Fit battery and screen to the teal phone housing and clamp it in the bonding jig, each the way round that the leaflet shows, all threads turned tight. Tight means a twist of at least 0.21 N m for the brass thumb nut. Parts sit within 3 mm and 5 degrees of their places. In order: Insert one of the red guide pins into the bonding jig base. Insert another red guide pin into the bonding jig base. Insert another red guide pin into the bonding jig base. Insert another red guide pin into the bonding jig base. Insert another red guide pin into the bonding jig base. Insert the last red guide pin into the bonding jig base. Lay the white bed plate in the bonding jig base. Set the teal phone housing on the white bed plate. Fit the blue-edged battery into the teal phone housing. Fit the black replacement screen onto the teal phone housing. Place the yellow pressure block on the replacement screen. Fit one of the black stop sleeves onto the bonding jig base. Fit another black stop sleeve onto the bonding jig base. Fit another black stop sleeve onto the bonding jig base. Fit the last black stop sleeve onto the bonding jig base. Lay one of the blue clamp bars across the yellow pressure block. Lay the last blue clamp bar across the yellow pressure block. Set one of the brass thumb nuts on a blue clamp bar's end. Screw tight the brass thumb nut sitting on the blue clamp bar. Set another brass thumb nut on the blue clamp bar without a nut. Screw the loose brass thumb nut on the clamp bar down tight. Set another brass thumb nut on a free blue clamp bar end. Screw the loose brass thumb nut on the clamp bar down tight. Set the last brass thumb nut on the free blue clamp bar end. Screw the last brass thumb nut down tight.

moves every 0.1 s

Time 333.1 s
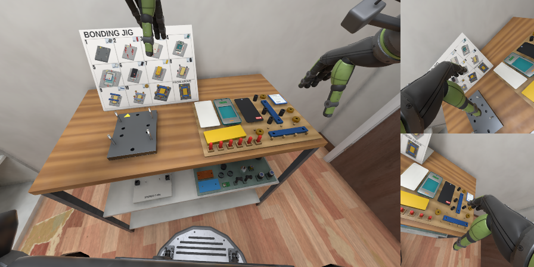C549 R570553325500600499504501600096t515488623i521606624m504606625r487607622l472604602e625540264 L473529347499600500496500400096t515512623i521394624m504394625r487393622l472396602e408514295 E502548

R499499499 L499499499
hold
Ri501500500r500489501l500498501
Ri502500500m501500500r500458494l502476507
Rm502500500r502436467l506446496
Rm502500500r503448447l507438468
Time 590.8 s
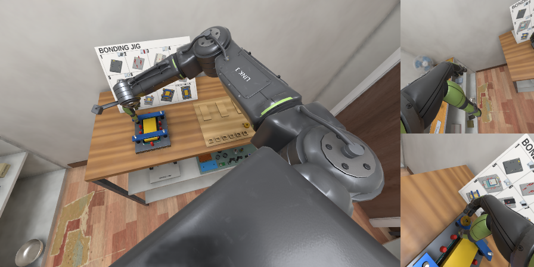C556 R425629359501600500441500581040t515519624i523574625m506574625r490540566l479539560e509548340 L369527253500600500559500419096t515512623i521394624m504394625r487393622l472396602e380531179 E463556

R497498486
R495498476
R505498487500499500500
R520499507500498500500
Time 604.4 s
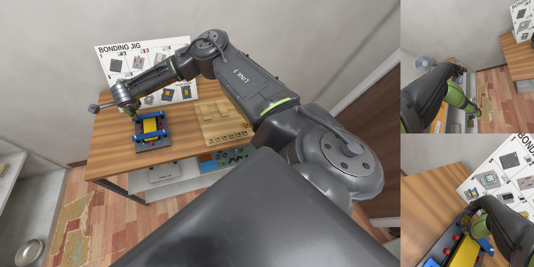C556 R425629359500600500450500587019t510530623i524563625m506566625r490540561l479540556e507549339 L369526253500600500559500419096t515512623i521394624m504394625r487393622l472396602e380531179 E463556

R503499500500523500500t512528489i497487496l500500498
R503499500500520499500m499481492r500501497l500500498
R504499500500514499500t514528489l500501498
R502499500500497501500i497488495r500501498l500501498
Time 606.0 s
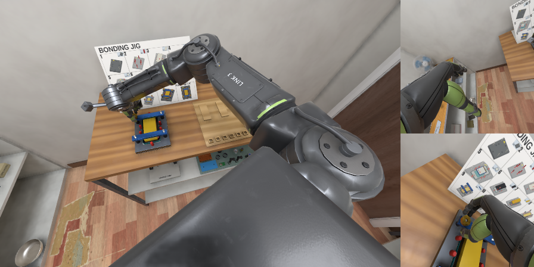C556 R425629359500600500473500596037t512521624i525573625m506574625r490541559l478540554e503551337 L369526253500600500559500419096t515512623i521394624m504394625r487393622l472396602e380531179 E463556

R501496500t503500501i499500500m500499500r500499503l500500503
R504487500r500500502l500500503
R510479500500498500500r500500502l500500502
R527482499500492500500e529483513
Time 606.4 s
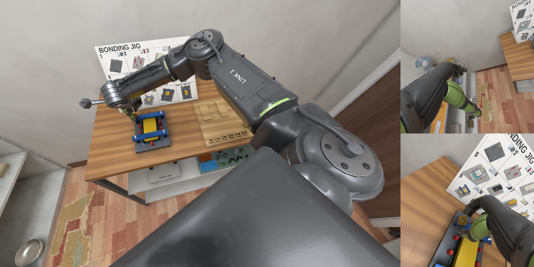C556 R426625359499600500473499596037t515521624i524573625m506573625r490540563l478540557e506548339 L369526253500600499559500419096t515512623i521394624m504394625r487393622l472396602e380531179 E463556

R544489499500487500500r500500502e545481517
R553495500500484500500r500500502l501500501e555487517
R554500499500482499500e561495514
R554501499500481499500e562497509
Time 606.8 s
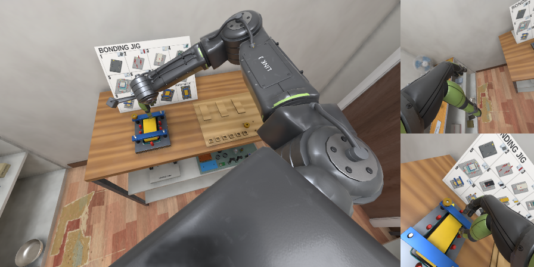C556 R446622358500600501451499587037t515521625i524573625m506573625r490540566l479540559e529542346 L369526253499600500559500419096t515512623i521394624m504394625r487393622l472396602e379531179 E463556

R554503498499481499500l500499501e561495503
R553503498499481500500
R553503498499481500500e565506493
R554503499500481500500e566511487
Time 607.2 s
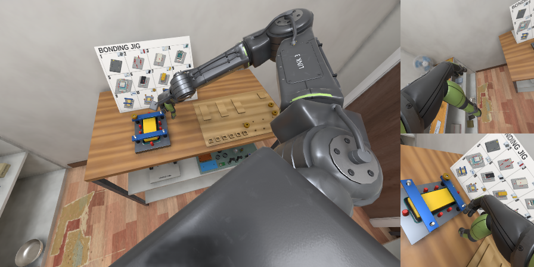C557 R466623357500600500431500572037t515521625i524573625m506573625r490540566l478539560e556542345 L369526253500600499559500419096t515512623i521394624m504394625r487393622l472396602e379531179 E463556

R554503499500482500500e564512481
R554504499499482499500e560513476
R553503499499481499500e557513471
R553503499500481499500e551512468
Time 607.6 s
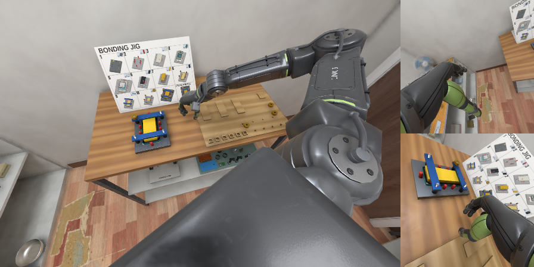C556 R492625356500600499412500547037t515521625i524573625m506573625r490540566l478539560e583548335 L369526253500600500559500419096t515512623i521394624m504394625r487393622l472396602e379531179 E463556

R552503499500481499500
R551503499500481499500
R550503498500481500500
R551503497500481500500
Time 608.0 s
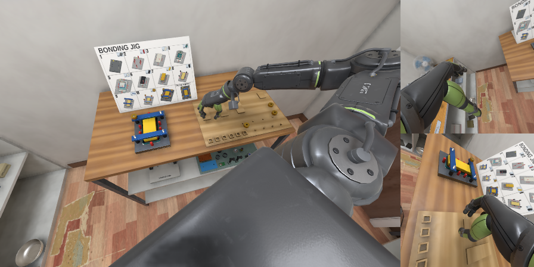C556 R514626356501600500402501522037t515521625i524573625m506573625r490540566l478539560e599552321 L369526253499600499559500419096t515512623i521394624m504394625r487393622l472396602e379531179 E463556

R552502498500481500500
R552503498500480500500
R552503497500480500500
R550504498500481499500
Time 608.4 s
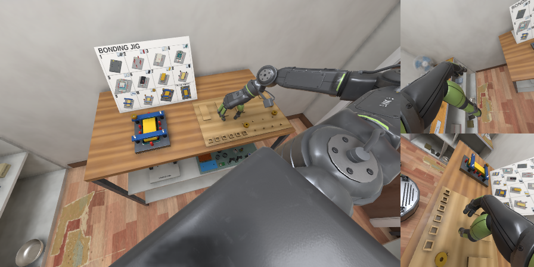C556 R536628355500600500400500494037t515521625i524573625m506573625r490540566l478539560e608554309 L369526253499600499559500419096t515512623i521394624m504394625r487393622l472396602e379531179 E463556

R548506499500482499500e506507488
R541508499500485499500e504506492
R532510499500490500500
R520512499500494499500
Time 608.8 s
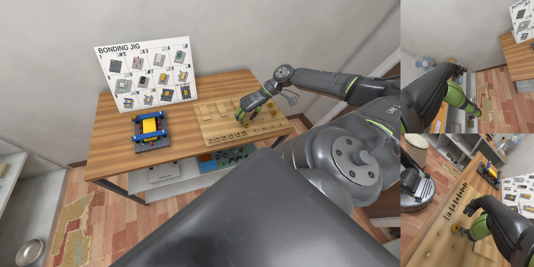C556 R552631354500600500403500475037t515521625i524573625m506573625r490540566l478539560e610556305 L369526253499600500559500419096t515512623i521394624m504394625r487393622l472396602e379531179 E463556

R509512499
R502508500
hold
hold
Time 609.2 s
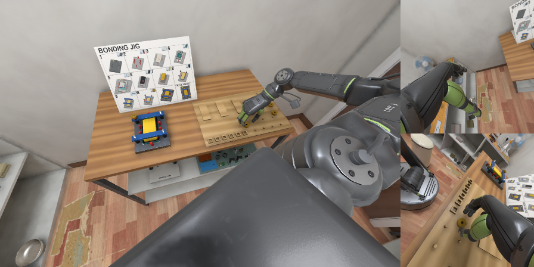C556 R557635354501600500404501471037t515521625i524573625m506573625r490540566l478539560e610556306 L369526253499600499559500419096t515512623i521394624m504394625r487393622l472396602e379531179 E463556

R500499499
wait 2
R499499499
R497499499
hold
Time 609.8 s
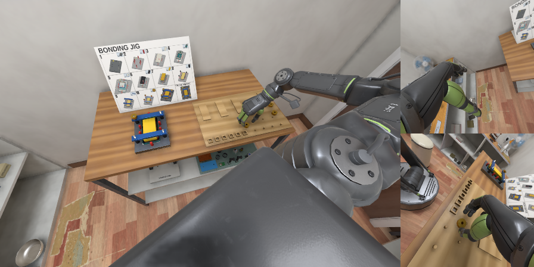C556 R556635354501600500404501471037t515521625i524573625m506573625r490540566l478539560e610556306 L369526253499600499559500419096t515512623i521394624m504394625r487393622l472396602e379531179 E463556

hold
hold
R501506501
R501512502500500501500
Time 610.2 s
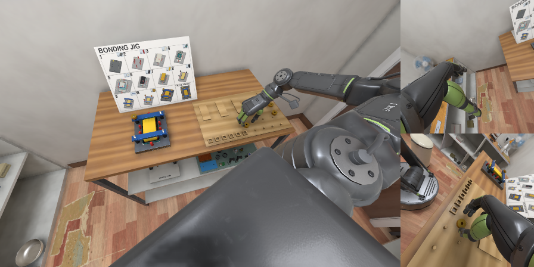C556 R556636354501600500404501471037t515521625i524573625m506573625r490540566l478539560e609556307 L369526253499600499559500419096t515512623i521394624m504394625r487393622l472396602e379531179 E463556

R501513501e495495511
R501511500
R500506500
R499501500
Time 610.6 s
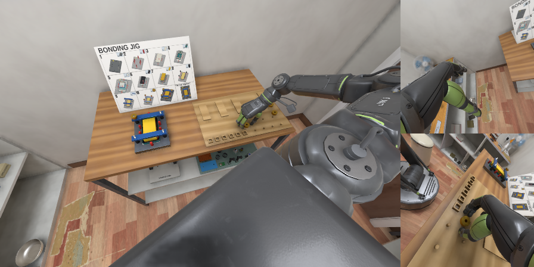C556 R557641355500600500404500471037t515521625i524573625m506573625r490540566l478539560e607554310 L369526253499600499559500419096t515512623i521394624m504394625r487393622l472396602e379531179 E463556

hold
R500499499
Rt500505500i500496500m500495500
hold
Rt500505500i500496500m500495500
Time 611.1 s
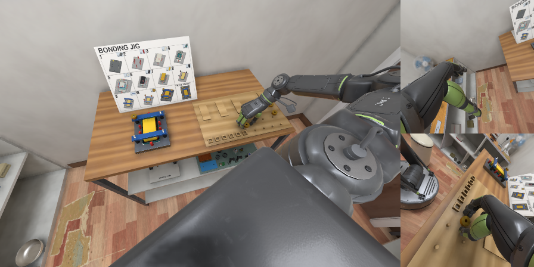C556 R556641355500600500404500471030t515524625i524570625m506569625r490540566l478539560e607554310 L369526253499600499559500419096t515512623i521394624m504394625r487393622l472396602e379531179 E463556

Rt500505500i500496500m500495500
Rt500505500i500496500m500495500
Rt500505500i500496500m500495500
Rt500499500i500496500m500500499
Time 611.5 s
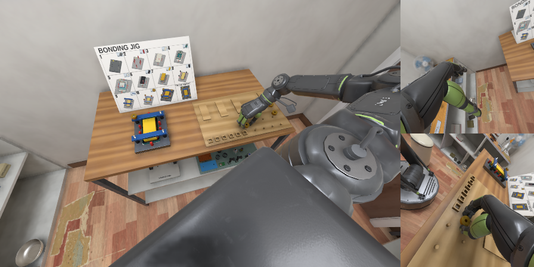C556 R556641355500600500404500471023t515528625i524566625m506565626r490540566l478539560e607554310 L369526253499600499559500419096t515512623i521394624m504394625r487393622l472396602e379531179 E463556

Rt500502499i500501500m500499499
Rt500508498i499499500m500497499r500500499l501500499
Rt501514497i499497499m500494499r500500497l501500497
R500497499t501512497i499495499
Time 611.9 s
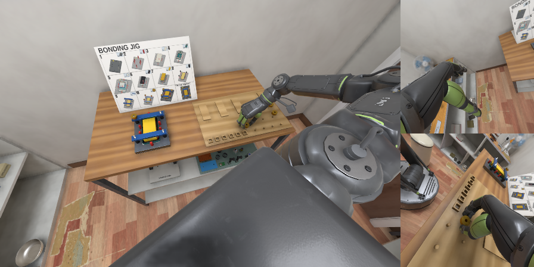C556 R556641355500600500404500471022t515529624i523566625m506565626r490540565l479539559e607554310 L369526253499600499559500419096t515512623i521394624m504394625r487393622l472396602e379531179 E463556

R499489499m500493498r500500497
R496480499r500500497l501501497
R482476496500499500500
R465478493500498500500t500511497i499495498m499493497r500500497
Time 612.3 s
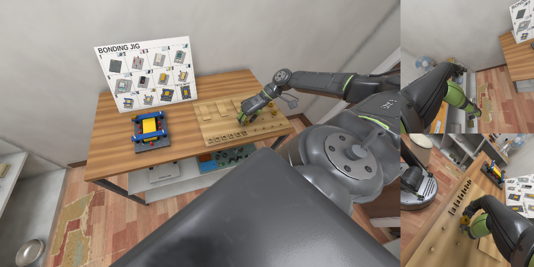C556 R553635354500600500404500471021t516529624i523565625m507565626r490540561l479540555e608554308 L369526253499600499559500419096t515512623i521394624m504394625r487393622l472396602e378531179 E463556

R453482492500497500500t500512497i499494498r500500497l500500498
R449486491500496500500t500514496i499493498m499492497l500500498
R447489490500496500500r500501497l500500498
R447490490500496500500l500501498
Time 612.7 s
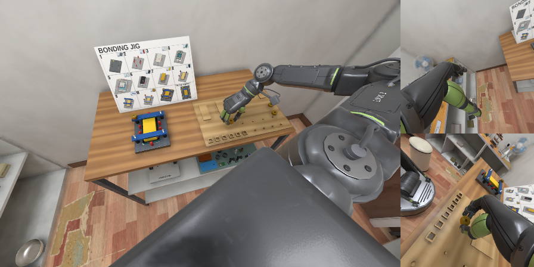C556 R532628351501600500406501466020t515529624i523565625m506564625r490540558l479540553e603553316 L369526253499600499559500419096t515512623i521394624m504394625r487393622l472396602e379531179 E463556

R447491490500496500500t500513497i500495499m500493498
R447490490500497501500t500511497m500494498r500501499
R447490490500497501500i500496499l500501499e469494529
R447490490500496500500t500512496i499495498m500493497r499501499e464491530 Le500500499
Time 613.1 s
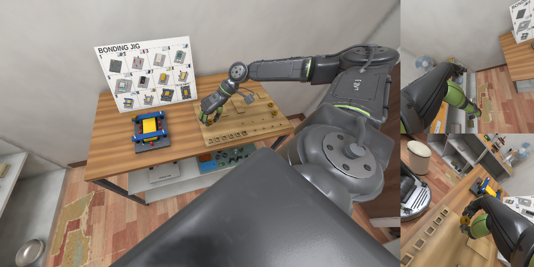C556 R512625347501600500408500462020t515529624i524565625m506565626r490541557l479541552e591551328 L369526253499600499559500419096t515512623i521394624m504394625r487393622l472396602e379531179 E463556

R448491491500496500500i499494498r499501499e461491528
R448491491500497501500t501513496m500492497r499501499e459491525
R448490490501497501500t501514496r500501499
R448491490501496500500
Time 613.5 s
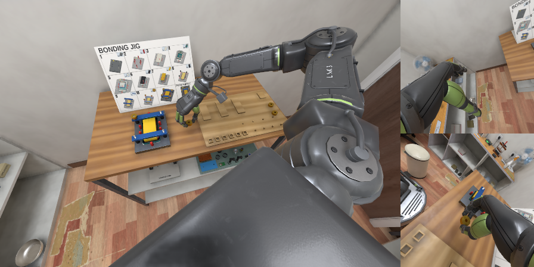C557 R486621343501600500410500456020t515529624i524564625m506564625r490542556l478541551e573547340 L369526253499600499559500419096t515512623i521394624m504394625r487393622l472396602e379531179 E463556

R450493490500496500500
R453495490500497501500
R460499492500498501500e460499509
R469503494500498501500e466501506
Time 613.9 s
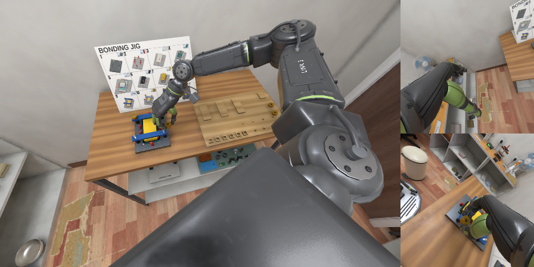C557 R466620340501600500413501452020t515529624i524564625m506564625r490543556l478541551e554546346 L369527253499600499559500419096t515512623i521394624m504394625r487393622l472396602e379531179 E463556

R482508496e479504503
R494511498e491505501
R501507500e498503500
R502501500e501501500
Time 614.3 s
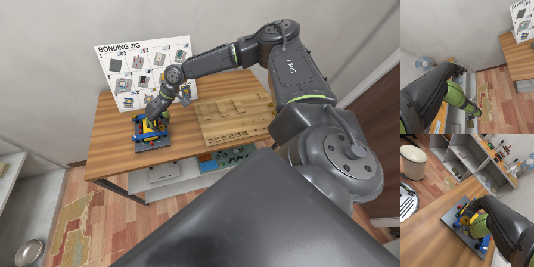C557 R461623339500600500413500451020t515529624i524564625m506564625r490543556l478541551e548546347 L369525253500600499559500419096t515512623i521394624m504394625r487393622l472396602e379531180 E463556

Re501500500
hold
hold
R501501500
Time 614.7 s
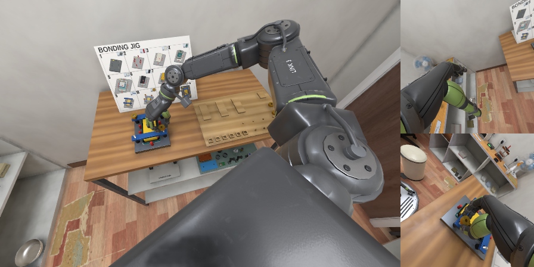C557 R460623339500600500413500451020t515529624i524564625m506564625r490543556l478541551e548547347 L369526253500600499559500419096t515512623i521394624m504394625r487393622l472396602e379531179 E463556

R502503500
R502504500
R501502500
R501501500
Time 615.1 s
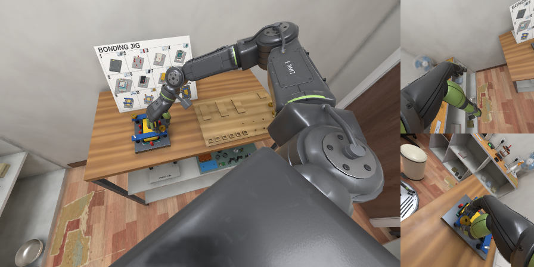C557 R461625339500600500413500451020t515529624i524564625m506564625r490543556l478541551e548548347 L369526253500600499559500419096t515512623i521394624m504394625r487393622l472396602e379531179 E463556

R501501500
R501502500
R501502500
R501502499
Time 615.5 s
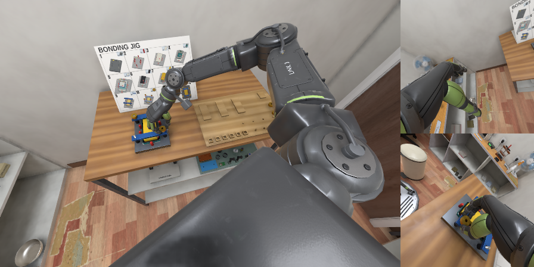C557 R461626339500600500413500451020t515529624i524564625m506564625r490543556l478541551e548548347 L369526253500600500559500419096t515512623i521394624m504394625r487393622l472396602e379531179 E463556

R501502499
hold
R501500500
R501501499
hold
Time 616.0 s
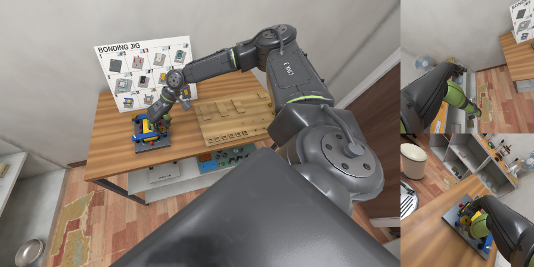C556 R461627339500600500413500451020t515529624i524564625m506564625r490543556l478541551e548549347 L369526253499600500559500419096t515512623i521394624m504394625r487393622l472396602e379531179 E463556

R501499500
hold
hold
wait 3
R500499499501510500500
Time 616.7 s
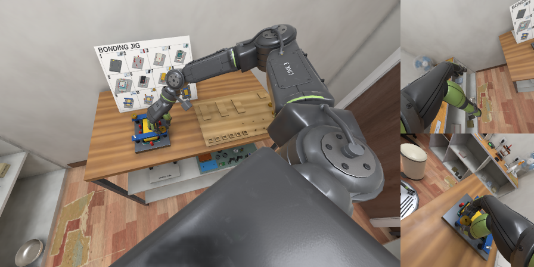C556 R461627340500600500413500451020t515529624i524564625m506564625r490543556l478541551e548549347 L369526253500600499559500419096t515512623i521394624m504394625r487393622l472396602e379531179 E463556

R500500500501519500500
R501500500500523500500t500513497m500494498
R501500500500523500500t500514496m500493497e493472498
R501500501501522500500t500512497m500494498
